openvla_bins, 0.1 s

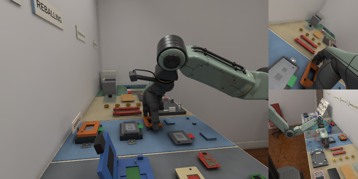R 64 109 521, 2 98 20, -11 -20 97, 96, tips 19 -1 149, 30 114 150, 8 114 150, -13 48 80. Base. Camera 234, -2 -98 -20

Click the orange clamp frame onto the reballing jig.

128 128 128 128 128 128 202 128 129 128 128 126 128 128 128 128 128 128 128 128 128 128
